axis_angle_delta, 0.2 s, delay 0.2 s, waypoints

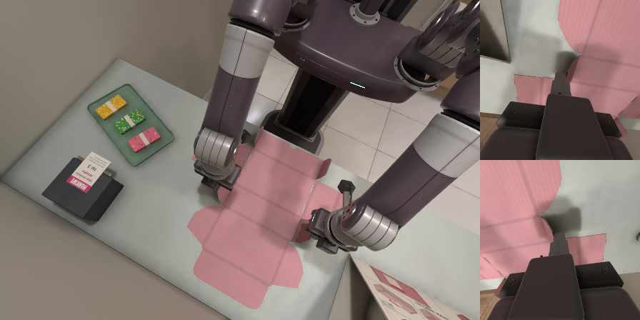R 551 -137 903, 0 -1 -100, 1 -100 1, 0. L 547 138 903, 0 0 -100, 1 -100 0, 0. Base. Camera 687 -45 1488, -35 -12 -93, -47 88 7

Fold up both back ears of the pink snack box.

right position: 0.3 3.6 0.0; rotation: 0.64 0.39 -0.66 0.5
left position: -0.3 -3.6 0.0; rotation: -0.36 0.14 -0.92 0.6
base: 0.0 0.0 0.0
